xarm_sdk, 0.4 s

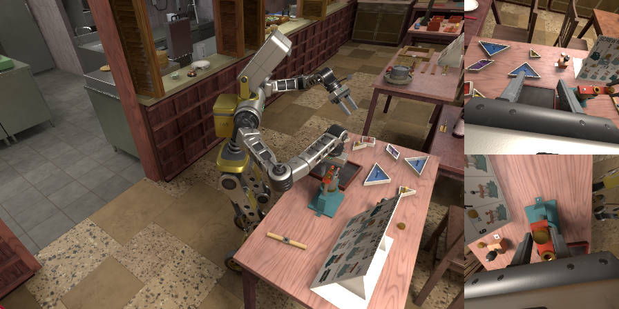R 418 -270 219, -1 0 -100, -89 45 1, 35. L 527 38 369, 63 -44 -64, -57 -82 1, 60. Base. Camera 222 -1200 1009, -18 78 -60, 98 19 -6
right.set_servo_cartesian([417.6, -270.5, 218.8, 179.7, -0.3, -117.0])
right.set_gripper_position(270)
left.set_servo_cartesian([526.5, 38.1, 369.3, 179.5, -50.2, -34.4])
left.set_gripper_position(462)
base.move(0.0, 0.0, 0.0)

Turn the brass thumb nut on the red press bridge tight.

right.set_servo_cartesian([417.9, -271.4, 218.7, 179.7, -0.3, -86.7])
left.set_servo_cartesian([526.5, 37.9, 369.4, 179.5, -50.2, -34.4])
base.move(0.1, -0.1, 0.0)
